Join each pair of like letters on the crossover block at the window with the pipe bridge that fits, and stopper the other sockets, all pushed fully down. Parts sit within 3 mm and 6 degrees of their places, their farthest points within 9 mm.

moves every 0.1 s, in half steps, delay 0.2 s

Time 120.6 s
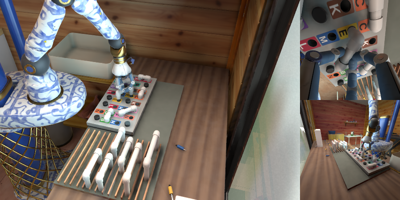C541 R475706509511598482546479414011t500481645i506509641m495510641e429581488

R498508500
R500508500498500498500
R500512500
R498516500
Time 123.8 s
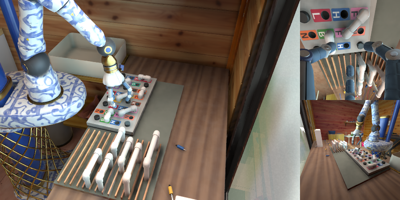C541 R470694473513598488567482428061t500462647i534519647m467519647e407573479

R468494402502476506500
R472498400502476506500
R476500398502478506500e492512444
R480500397502478506500
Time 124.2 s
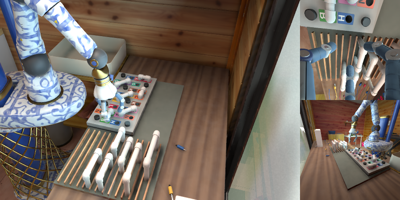C541 R464692451511599493579487440061t500462647i534519647m467519647e402573473

R480500397503478508500
R480500399501476508500
R480504399500476506500
R480510401500478506500
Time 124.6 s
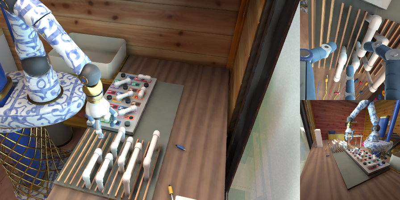C541 R459692428507600498588493454061t500462647i534519647m467519647e400576460

R481518407501480508500
R484526419500484506500
R490530447500490504500e500530452
R496526472498494502500
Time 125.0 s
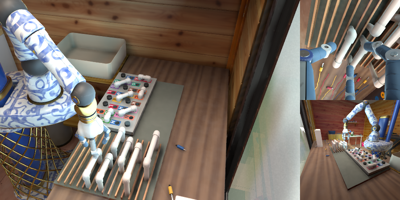C541 R454695407502600500595498469061t500462647i534519647m467519647e400582447

R499514490
hold
hold
R500500500
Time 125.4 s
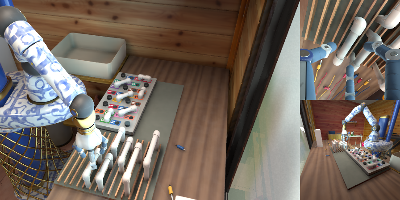C541 R453700401500600500596499473061t500462647i534519647m467519647e400587439

R500504500t500503500i497498500m503498500
R498520502t500509500i492496500m508496500
R498534502t500512500i489494500m511494500
R498536502t500512500i489494500m511494500
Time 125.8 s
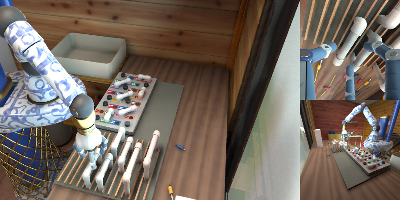C541 R453700402501600499596499472058t500463647i533519647m468518647e400587439

R498528502t500513500i489493500m511493500
R496514500t500504499i496498499m503498499
Rt500510496i487493494m513493494
R500500500t500521489i474485483m526485483
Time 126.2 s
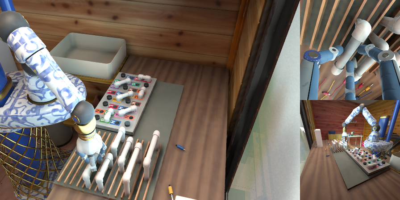C541 R452707402500600499596499472030t500478647i520512647m480512647e402590436

Rt500531481i464479471m536479471
Rt500531481i470480474m530480474
Rt500531481i476480478m524480478
hold
